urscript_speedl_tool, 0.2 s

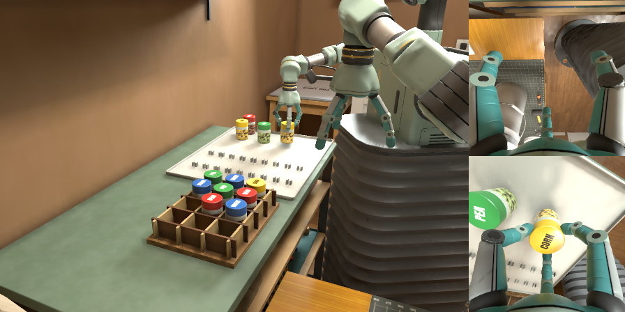R 224 497 1590, 0 100 0, 84 0 -54, 48, tips 0 -32 145, 28 17 146, -27 16 145. L 238 266 778, 0 100 0, -8 0 100, 142, tips 0 82 147, 71 -41 147, -71 -41 147. Base. Camera 594, 0 37 93, 100 0 0

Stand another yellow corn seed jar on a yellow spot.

speedl(in_tool([0.000, 0.000, -0.194, 0.00, 0.00, 0.00]), a=5) # right
rq_move(195) # right
set_thumb([0.000, 0.000, 0.000]) # right
set_index([0.000, 0.000, 0.000]) # right
set_middle([0.000, 0.000, 0.000]) # right
speedl(in_tool([0.000, 0.000, 0.000, 0.00, 0.00, 0.00]), a=5) # left
rq_move(0) # left
set_thumb([0.000, 0.000, 0.000]) # left
set_index([0.000, 0.000, 0.000]) # left
set_middle([0.000, 0.000, 0.000]) # left
set_base([0.000, 0.000, 0.00])
